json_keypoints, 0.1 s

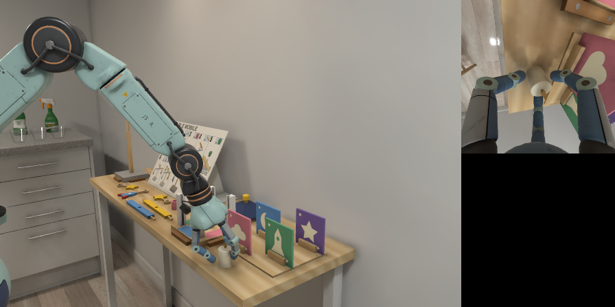R 533 201 37, 31 14 -94, 87 37 34, 47, tips 0 -32 146, 27 16 146, -27 16 146. Base. Camera 673 -621 462, -14 97 -21, 99 14 -2
{"arm": {"points": [496.1, 184.0, 149.7, 504.0, 188.2, 25.4, 562.2, 212.9, 48.1], "thumb": [0.0, -31.8, 146.2], "index": [27.2, 15.9, 146.4], "middle": [-27.1, 15.9, 146.4]}, "base": [0.0, 0.0, 0.000]}

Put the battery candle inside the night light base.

{"arm": {"points": [495.7, 184.1, 149.9, 507.1, 189.6, 26.9, 558.6, 211.6, 47.0], "thumb": [0.0, -27.8, 146.2], "index": [23.2, 13.9, 146.4], "middle": [-23.1, 13.4, 146.4]}}
